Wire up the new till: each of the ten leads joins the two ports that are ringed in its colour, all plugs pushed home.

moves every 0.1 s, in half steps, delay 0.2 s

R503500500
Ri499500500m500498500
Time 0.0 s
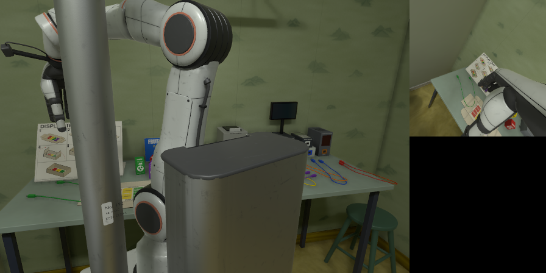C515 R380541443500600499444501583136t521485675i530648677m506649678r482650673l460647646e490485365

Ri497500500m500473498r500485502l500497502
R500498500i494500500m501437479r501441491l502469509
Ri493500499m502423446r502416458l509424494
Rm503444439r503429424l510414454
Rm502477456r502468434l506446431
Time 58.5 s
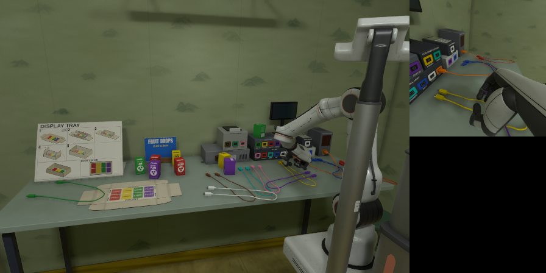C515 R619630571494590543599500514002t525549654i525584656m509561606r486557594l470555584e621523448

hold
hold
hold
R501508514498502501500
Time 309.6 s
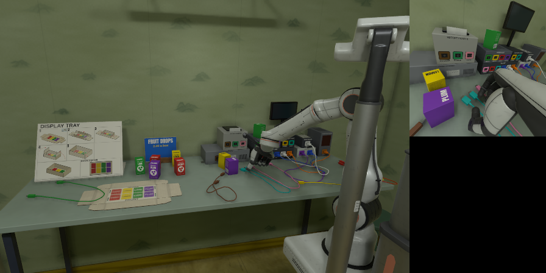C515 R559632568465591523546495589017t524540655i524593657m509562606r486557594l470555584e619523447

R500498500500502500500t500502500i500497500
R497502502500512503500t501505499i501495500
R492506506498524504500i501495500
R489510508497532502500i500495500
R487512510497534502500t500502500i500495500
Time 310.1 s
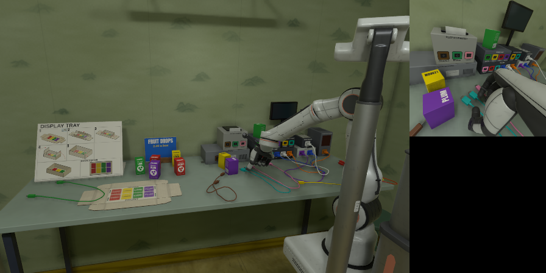C515 R559632568465591524549496587014t524541655i524591657m509562605r486557594l470555584e618523448

R489518508497530502500
R492524506497524502500t499502500
R495528504497514502500t500499500
R500526503t500503499i501495498m500500498r500500499l500500499
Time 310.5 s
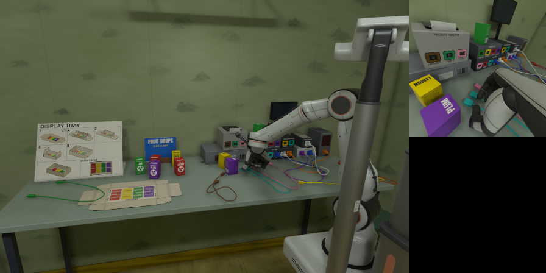C515 R557634570469591529567498575008t525545654i525587657m509562605r486557594l470555584e612525454

R503516500t500501500i500500499m500500501r500501500l501500500
R503504498500500500500t500503499i500497499m500500499r500500499l500500499
Rt500501500i499503501m500500501r500500501l500500501
hold
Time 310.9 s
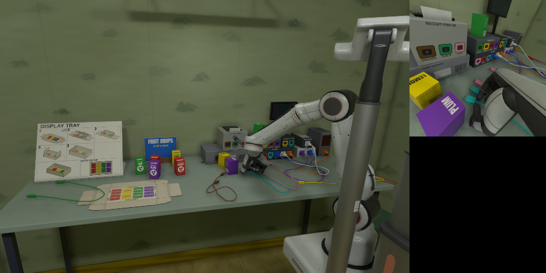C515 R556640571471591531573500568005t524547654i526583656m509562604r486557593l470555584e608527458

Rt500501501i500499501
Rt500504501i500496501
Rt500505500
Rt500505500i501495500
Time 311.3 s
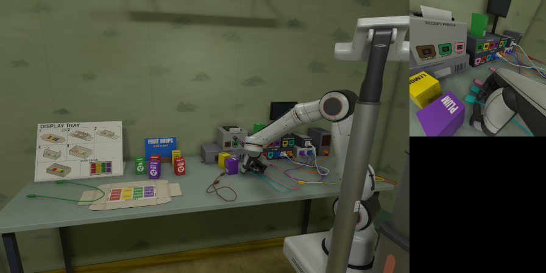C515 R556640571471591531573500568004t524548654i525584656m509562605r486557594l469555585e608527458

Rt500504500i501494500
Ri501494499
Rt500503500i500495499
Rt500504500
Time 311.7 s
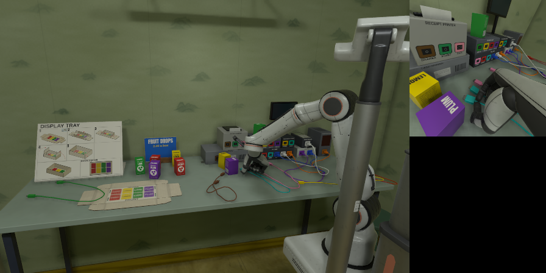C515 R556640571471591531573500568000t524554655i526579657m509562605r486557594l469555585e608527458

Rt500504500i501495499
Rt501503498i501496498m500500499r500500498l501500499
Rt501504497i501494497m500500497r500500496l501501497
Rt501505497i501494497m500500496r500500496l501500496
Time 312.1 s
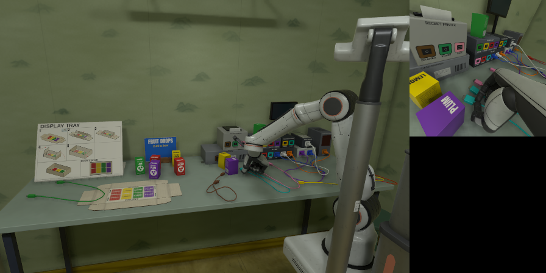C515 R556640571471591531573500568000t524556655i526576657m509562605r486557594l469555585e608527458

Rt501506497i501493497m500500495r500500496l501500496
Rt501507497m500500495r500500496l500500496
hold
Rt501509496i501492496m500500496r500501496l500501497
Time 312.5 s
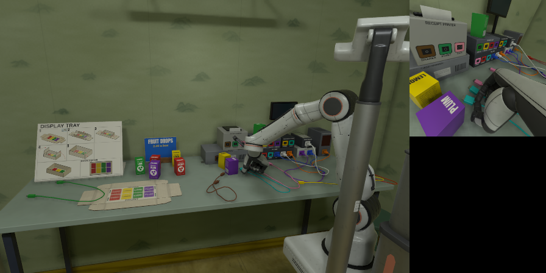C515 R556640571471591531573500568000t524556655i527575657m509562601r486557590l470556581e608527458

hold
Rt501510495i502491495m500501496r500501497l501501497
Rm500501497r499501497l500501498
Rt501511494i502490494m500501497l500501498
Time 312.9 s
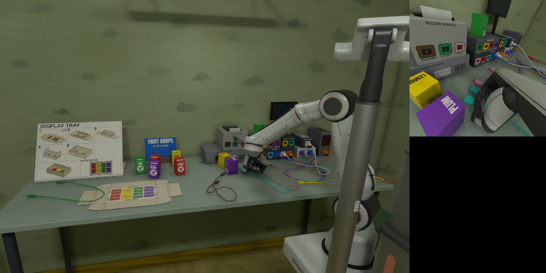C515 R556640571471591531573500568000t524556655i526575657m509562596r486557585l470557577e608527458

Ri502489493m500501497r499501497l500501498
R503496500
R503476500500502500500t502512494m500501498r500502498l500501498
R508450501500506500500
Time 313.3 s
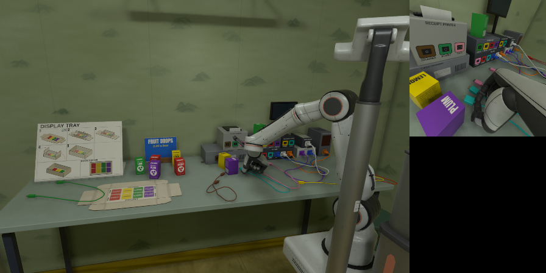C515 R556640571471591531573500568000t524556655i526575657m509563592r486558582l469558574e608527458

R518426504500514500500
R530414507500524500500m500500499r500502499
R538414511500532500500
R541424511500536500500
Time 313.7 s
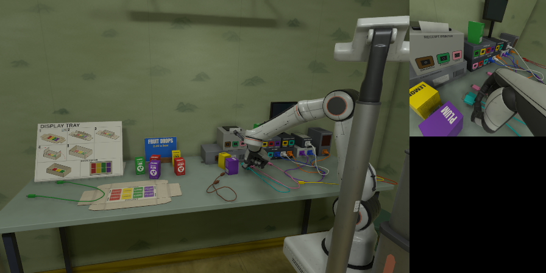C515 R557633571472591532575500566000t524556655i526575657m509564590r486560581l469559573e611526455

R541456511500536500500
R542486513500536500500
R544524514499536498500
R544548514499538498500
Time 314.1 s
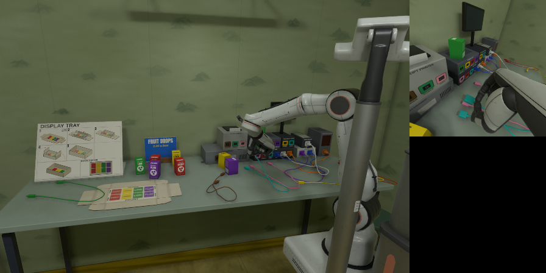C515 R566616574480591538589500546000t524556655i526575657m509564589r486561580l469559572e612525455

R544566514502538499500
R542566513500536497500
R540552513501534494500
R537536512500532493500
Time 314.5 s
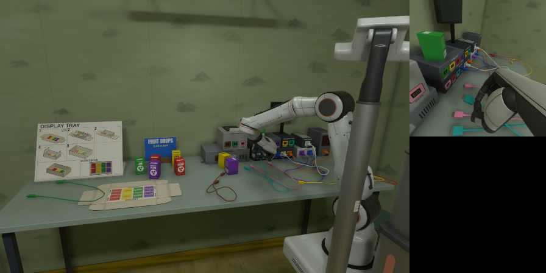C515 R577625578493591541599500517000t524556655i526575657m509564589r486561580l469559572e606529464

R532530509501528494500
R525530506499522496500
R515530503500512497500
R508528501t501508495i502492495r499500499
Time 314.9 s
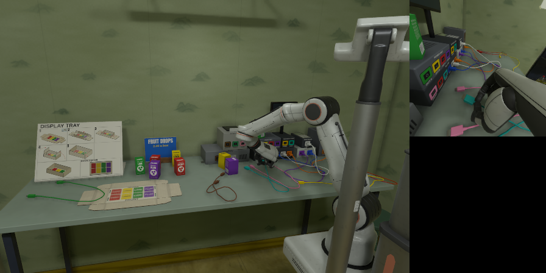C515 R585634581507591542600496493000t524556655i526575657m509564589r486561580l469559572e600535474

R504518499t501507496i502493496
R502504499500500500500t501506497i501494497
hold
hold
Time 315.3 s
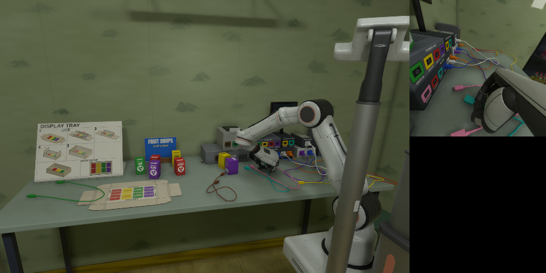C515 R587640581510590541599495487000t525556655i527575658m509564589r485561580l469559572e598537478

R503498498500502500500t501504498i501496498
Rt500501499i500498499
Rt500499500i500501500
Rt500498500i500502500
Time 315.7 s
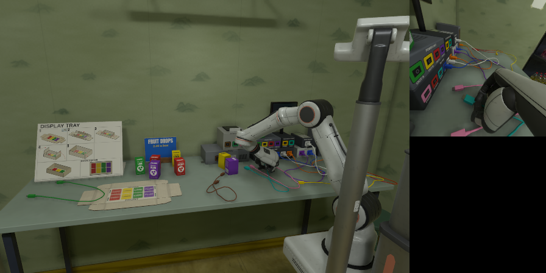C515 R587640581511591541599494487000t524556655i526575658m509564589r485561580l469559572e598538478

R503496498t500498500i500503500
R502492499t500494500i499507500m500498506r500497504l501498504
R502482499t500489499i498512499m500499508r501496505
R500472497t500485501i498515499m500499508r501498509l501497508
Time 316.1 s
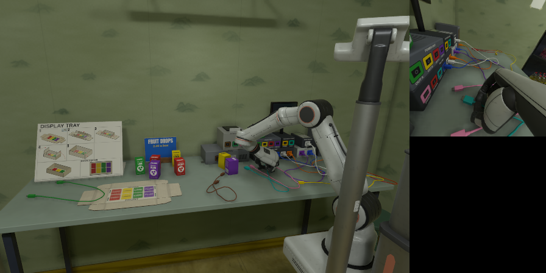C515 R587640581511591541599494486000t524554655i526576658m509564589r485561580l469559572e598538478

R493468490t500490500m500497506r500499505
R485468487t500496500m499499508r500500504
R486476488r500500503l501500502
R491484492r500500503l501500503
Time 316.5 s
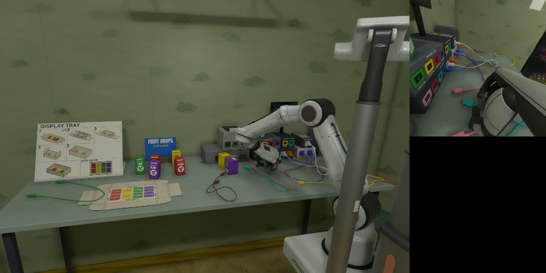C515 R587635581511591541599495486015t524540655i524592656m509562598r486558588l469556580e599536476

R495492494m500501502r500500503
Rr500500503l500500503
hold
hold
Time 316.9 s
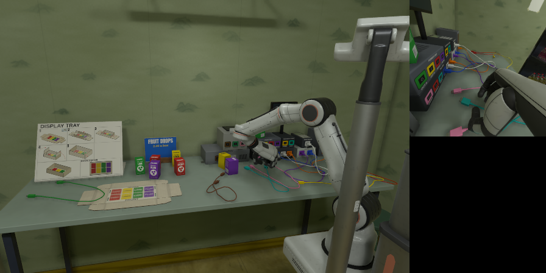C515 R584632579511591541599494486016t524540655i524594657m509561604r486558591l470555583e599536475

R511506514500502500500
R517514529
R517526529497502500500
R512532519
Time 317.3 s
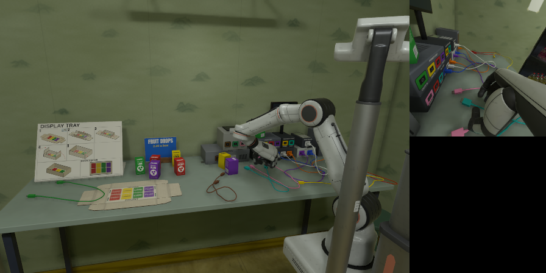C515 R585632580511590541599494486016t524540655i524594657m509562605r486558593l469555585e598536476

R506534508
R503528500503500500500
hold
R502506496
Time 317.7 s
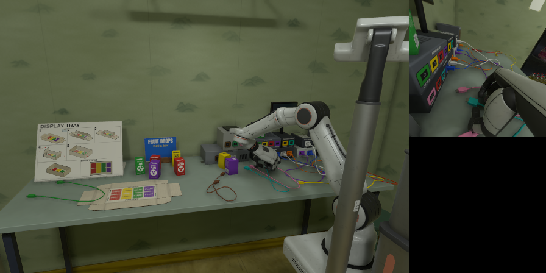C515 R587640585512591540599494485016t524540655i524594657m509562605r486558593l469555585e597540481

hold
R502504499t499499501
Rt499501501i500497500
Rt499503501i501495500
R503506498t499503501
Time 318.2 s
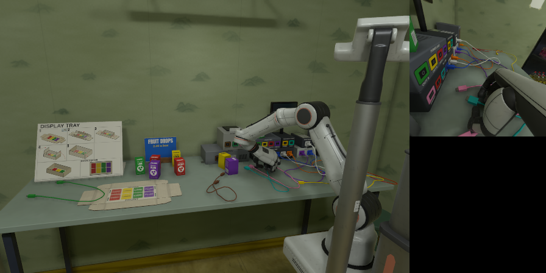C515 R587640585511591541599495485015t525541654i524594657m509562605r486558593l469555585e597540481

Rt499503501i500495500
Ri500495500
Rt499502501i501495500
Rt499502501i501494500
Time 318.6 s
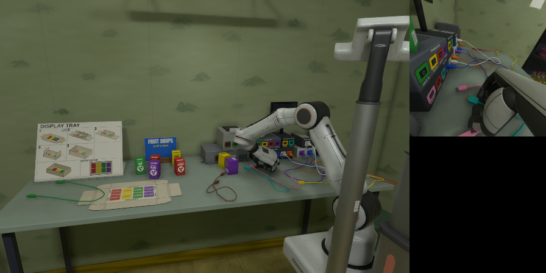C515 R587640585511591541599495485010t526544654i525588657m509562605r486558593l469555585e597540481

Rt499503501i501494500
Rt499499500i500499499
R504506499t499508497i501492495m500500498r500500498l501500498
Rt500518492i503483489m500500495r500500496l501501496
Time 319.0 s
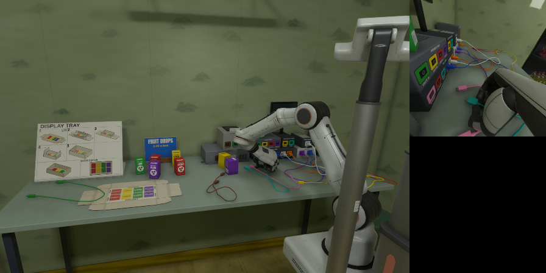C515 R587640585511591541599495485006t526545654i526583658m509562605r486558593l469555585e597540481

Rt502525489i505477486r500500496
Rm500500495r500500496l501501496
Rt502526489i505477487m500500496r500500496l501501496
Rm500500496r500500496
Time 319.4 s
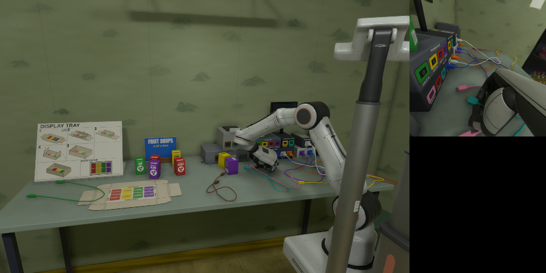C515 R587641585511591541599495485004t526546653i526582656m509562601r486558590l470556581e597540481

Rt502525488m500500496r500501496l500501497
Ri505476486m500500496r500501496l500501497
Rm500500496r499501496l500501497
Rm500500496r499501496l500501497
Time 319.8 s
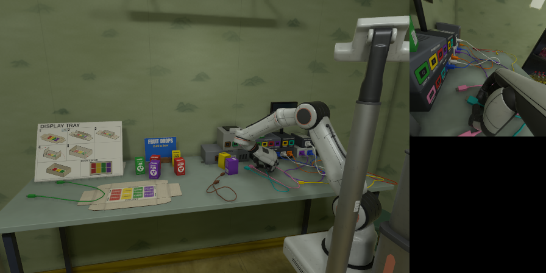C515 R587641585511591541599495485004t526547654i526582656m509562595r486558585l470558577e597540481

hold
Rt501525487m500501497r500502498l500501498
R504500499
R508482501
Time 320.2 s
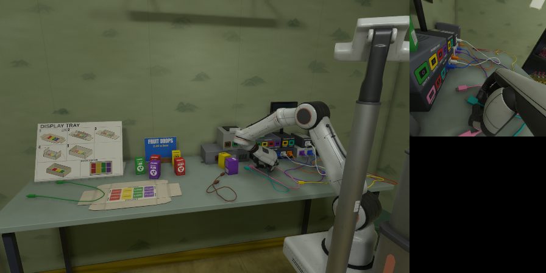C515 R587641585511591541599495485004t526547654i526582656m509562591r486559580l469559573e597540481

R513458508498496501500
R530436520500488507500t502523489i505479487m500501499r499501499
R550430532502482509500t501519491i503482490r499502498l500500499
R564452544502474506500t501515493i503486492m500502498l500501498
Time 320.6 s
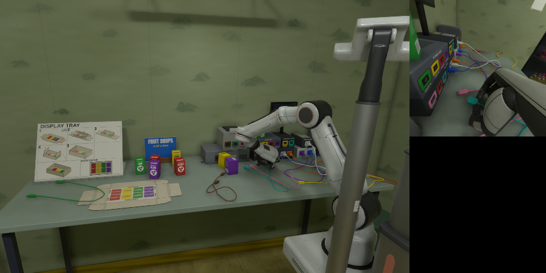C515 R588635586509591540599495487004t525547654i526582657m509563589r486560580l469559572e598539480

R568482549501472504500m500501499l500500499
R560508545501476502500t500513494i502488493
R546522538504482502500t501515493i503485492m500499501
R525526529506488501500t501518492i503483491r500500501l501500501
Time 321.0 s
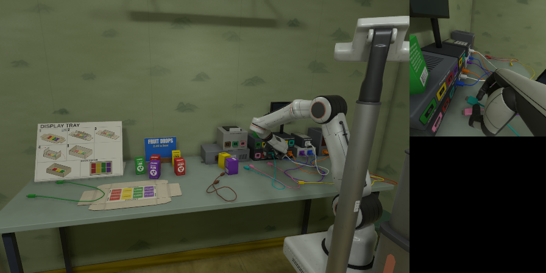C515 R601628596497591541600500506005t525547654i526582657m509565587r485562578l468560571e608533475

R511522522t502521490i504481489
R502512513502498499500t502523488i504479487
R500504507
R500498503t501518491i503483490m500501499r500500498l500500499
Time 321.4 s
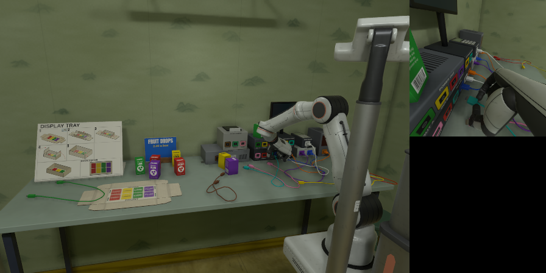C515 R605633602494591542599501513005t525547654i526582657m509564588r485562579l468560572e610534477

Rt501513494i500486493m500501498r500501498l500501498
R500500500t502511495i500489494m500501499l500500499
Rl501500500
Rm500499501r500499501l501499501
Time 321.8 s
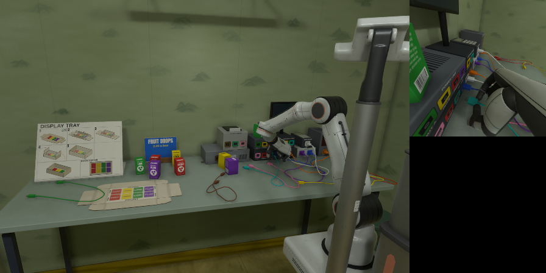C515 R605633603494590542599501514005t524547654i526582657m509565587r486562578l468560571e610534478

hold
hold
hold
R500498497
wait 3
R500496507500496500500
R499496516500494500500
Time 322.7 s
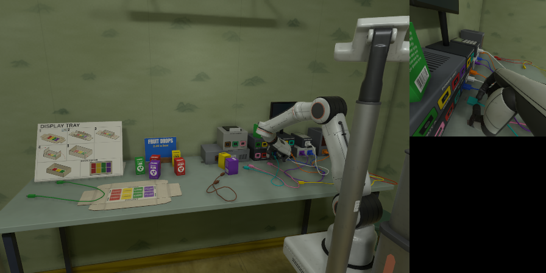C515 R605633603494590542599500514005t525547654i526582657m509564588r486561579l468560571e610534479

R497496520
R497498520500498500500
R498498514
R500496510
